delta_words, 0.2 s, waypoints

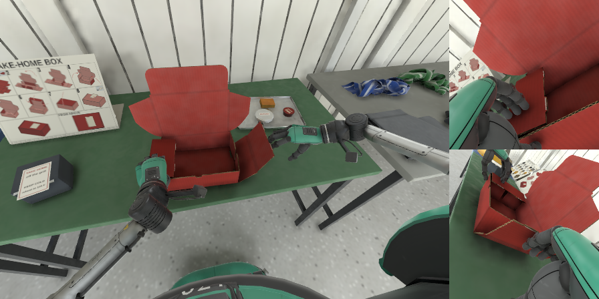R 202 471 378, -38 92 7, -90 -39 19, 78, tips 15 2 126, 21 98 126, 4 93 126, -12 95 122, -28 95 107. L -185 474 290, -19 91 38, 26 42 -87, 48, tips 15 -15 124, 21 -78 125, 4 -78 125, -13 -79 122, -28 -80 109. Base. Head -11 46. Camera 559, 1 77 64, 100 -1 0

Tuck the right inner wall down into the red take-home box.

R left 32 down 1 tipaway 1 tipleft 5 close 1t500497499i500496499m500498500r500497500l500499500 L left 1 down 10 near 1 tipnear 1 tipright 1 close 15t500499500m499510500r500500500l500500500 B500500500
